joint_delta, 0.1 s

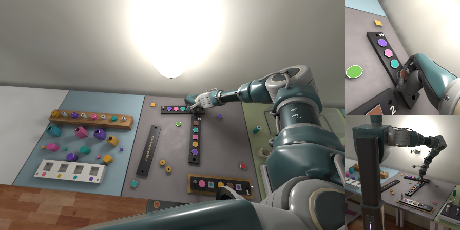R joints 75 40 -129 75 25 -12 79, 587 -203 26, 0 1 -100, 93 36 0, 13, tips 18 28 106, 18 67 107, 6 45 63, -10 42 56, -22 42 51. Torso joints 826. Base. Camera 122 -16 753, 52 -9 -85, -17 -99 0

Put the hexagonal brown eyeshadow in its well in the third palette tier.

R490495504487496509497487t500505498i501494498m500500500r499500501l500500500
